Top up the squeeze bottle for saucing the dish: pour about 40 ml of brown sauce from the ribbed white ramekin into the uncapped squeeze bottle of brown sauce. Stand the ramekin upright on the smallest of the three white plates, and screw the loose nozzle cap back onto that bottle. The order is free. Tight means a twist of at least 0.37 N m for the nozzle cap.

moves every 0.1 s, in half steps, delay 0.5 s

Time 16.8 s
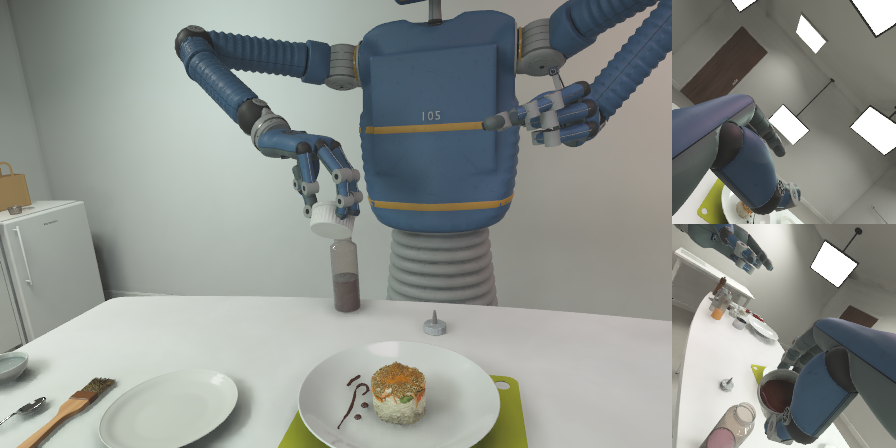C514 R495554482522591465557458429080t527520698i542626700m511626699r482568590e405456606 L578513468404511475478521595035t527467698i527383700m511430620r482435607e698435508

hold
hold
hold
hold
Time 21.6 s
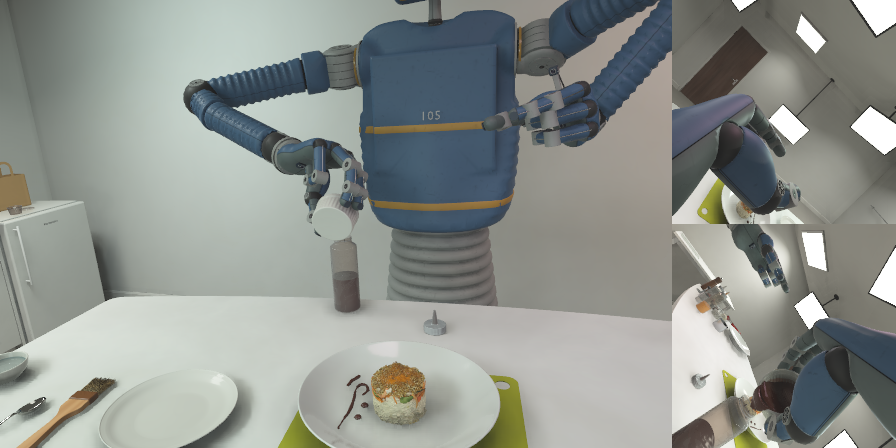C514 R496555487509567427565440454080t527520698i542626700m511625699r482568590e399491627 L578513468404511475478521595035t527467698i527383700m511430620r482435607e697435508

R503498507492500503500
R503498507492500503500
R501496504492500503500e506524501
R503496507492500503500
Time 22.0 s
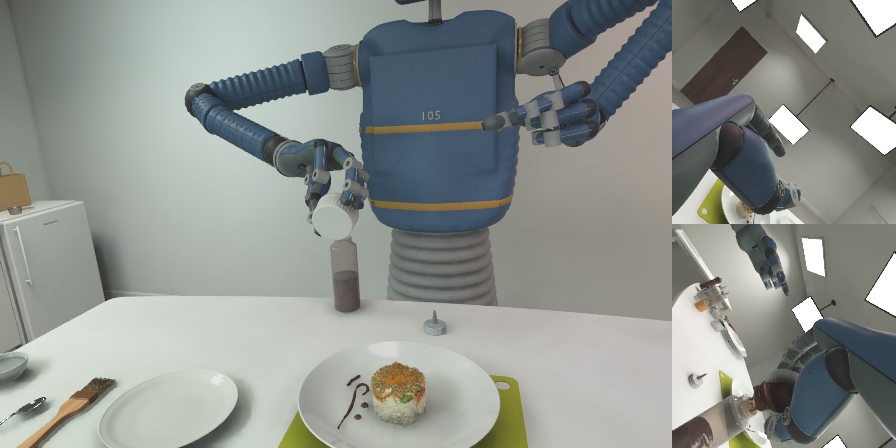C514 R497555488508564423566439457080t527520698i542626700m511625699r482568590e399493628 L578513468404511475478521595035t527467698i527383700m511430620r482435607e697435508

R503498507492500503500
R503496507492500501500
R503498507492500501500
R503496505492500503500
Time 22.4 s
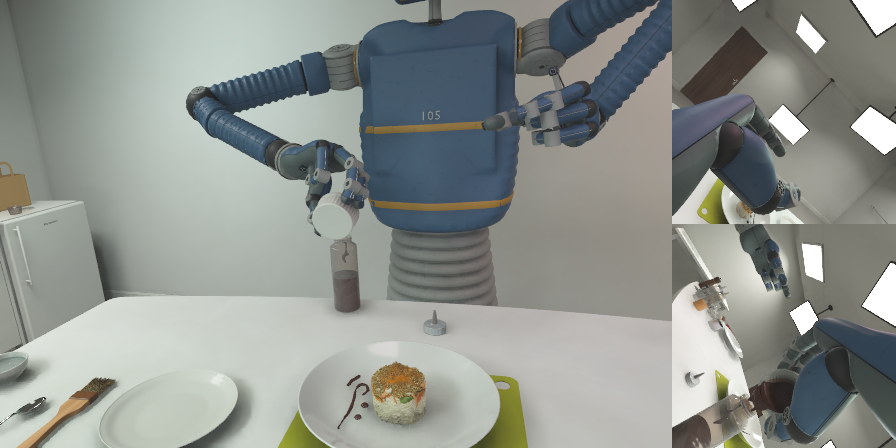C514 R497555488507560421567438459080t527520698i542626700m511625699r482568590e399496629 L578513468404511475478521595035t527467698i527383700m511430620r482435607e697435508

R503496507492500503500
R503498507492500503500
R501498506492500503500
R501496504492500503500
